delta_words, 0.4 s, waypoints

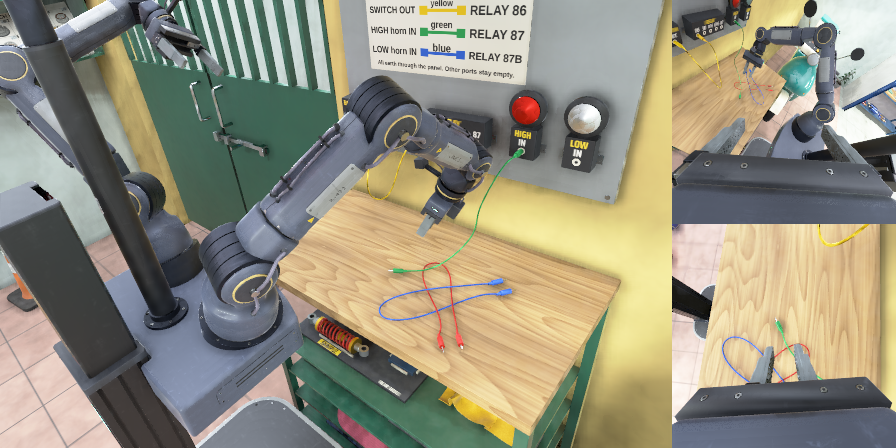R 135 625 905, -38 89 26, 55 0 83, 28. L -332 217 1033, 61 58 -54, -35 -41 -84, 110. Base. Camera 783, -7 54 84, 99 13 0

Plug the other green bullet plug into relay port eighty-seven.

R left 58 down 111 away 26 ccw 21 L right 0
